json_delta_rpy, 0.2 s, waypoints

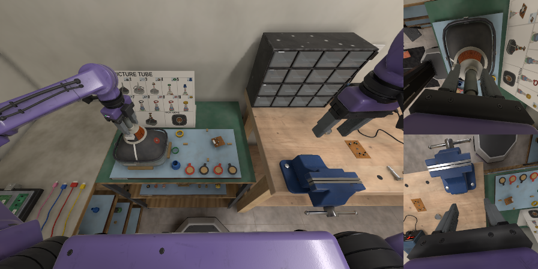R 351 -348 1098, 0 0 -100, -3 100 0, 60. L 489 279 956, 0 0 -100, 95 -31 0, 48. Base. Camera 123 -1 1402, 58 -1 -81, -1 -100 0

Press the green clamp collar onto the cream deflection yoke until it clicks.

{"right": {"position": {"x": 0.1, "y": -0.1, "z": 0.0}}, "left": {"position": {"x": 0.2, "y": 0.0, "z": -0.1}}, "base": {"forward": -0.1, "left": 0.0, "turn_left": 0.0}}
